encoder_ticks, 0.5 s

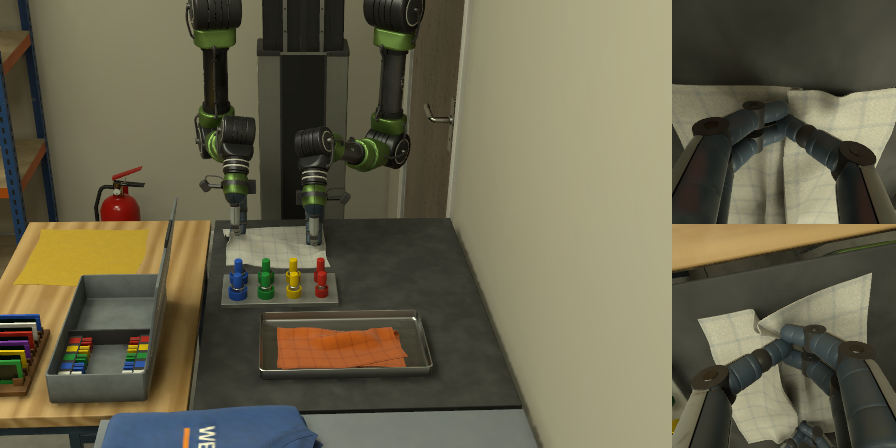R joints -13 -13 134 -11 -83 -166, 404 -167 865, -1 0 -100, -100 7 1, 0, tips 0 -3 140, 12 6 144, -12 3 145. L joints -39 -5 122 -23 -83 -148, 404 15 834, -1 0 -100, 100 -4 -1, 0, tips 0 3 141, 12 -5 144, -12 -5 144. Torso joints 577. Base. Camera 2284 -63 1868, -88 6 -46, 6 100 2
1900,1895,3578,1927,1102,164,0,0,-3,140,12,6,144,-12,3,145,1607,1986,3431,1792,1102,369,0,0,3,141,12,-5,144,-12,-5,144,577,0,0,2048

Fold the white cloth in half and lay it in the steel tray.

1900,1896,3578,1927,1102,164,0,0,14,131,12,-10,135,-12,-15,135,1608,1985,3428,1793,1103,370,0,0,3,146,12,-3,147,-12,-2,147,577,0,0,2048
